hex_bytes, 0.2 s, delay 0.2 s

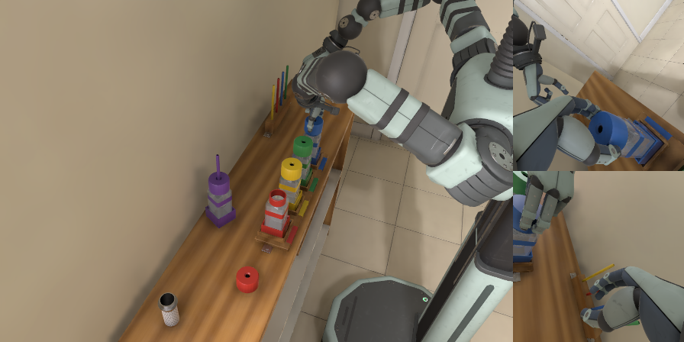R 189 700 1164, -1 100 1, -99 -1 -15, 24, tips 13 21 104, 20 58 105, 5 58 105, -8 34 55. L 180 721 984, -2 100 1, -40 0 -91, 46, tips 13 -10 104, 20 -69 106, 6 -69 106, -9 -36 47. Base. Camera 875, 1 68 73, 100 -2 0

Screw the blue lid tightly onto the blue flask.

7FA800803800800800B278008008008008008008008008008008008007F88028138108019539BA800800800800800800800800800800800800800800800
